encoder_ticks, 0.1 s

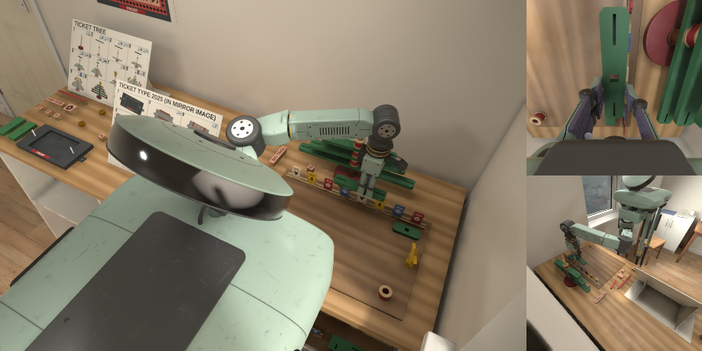R joints -35 103 78 102 75 98 22, 688 -147 120, 0 -1 -100, 100 -2 0, 33. Torso joints 577. Base. Camera -133 -242 986, 60 33 -73, 48 -88 0
1645,3215,2934,3209,2897,3168,2295,33,577,0,0,2048

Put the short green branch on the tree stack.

1644,3248,2908,3137,2877,3207,2342,20,577,0,0,2048
